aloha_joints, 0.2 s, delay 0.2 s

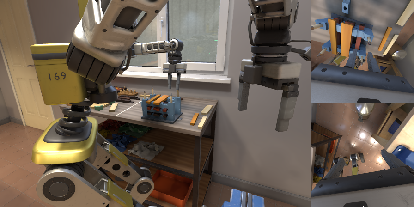R joints -33 131 29 112 -61 69 -141, 398 -284 231, 0 0 -100, 0 -100 0, 110. L joints 79 68 -77 115 -83 93 100, 367 268 168, -11 -13 -99, 79 -61 0, 31. Torso joints 302. Base. Camera 86 -614 402, 19 93 -33, 98 -21 -4
[1.375, 1.186, -1.343, 2.012, -1.450, 1.620, 1.739, 0.28, -0.573, 2.288, 0.508, 1.961, -1.070, 1.199, -2.467, 1.00, 0.302, 0.000, 0.000, 0.000]

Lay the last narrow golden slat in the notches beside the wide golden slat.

[1.408, 0.906, -1.441, 1.818, -1.618, 1.587, 1.861, 0.28, -0.570, 2.288, 0.510, 1.959, -1.066, 1.204, -2.469, 1.00, 0.300, 0.000, 0.000, 0.000]
